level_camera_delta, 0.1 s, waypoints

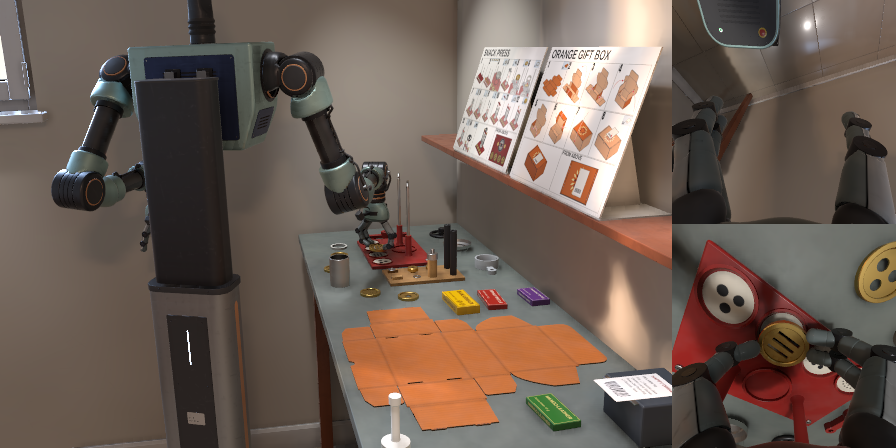R 103 611 2048, 1 100 0, -72 0 69, 46, tips 0 -33 131, 12 29 130, -12 30 131. L -525 564 1972, 3 99 13, -97 0 25, 126, tips 0 75 145, 12 -74 147, -12 -74 147. Base. Camera 645, -1 25 97, 100 4 0

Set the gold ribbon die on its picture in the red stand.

R500505499500500500485t500506498i500496499m500496498 L500500500500498500500 B500501501
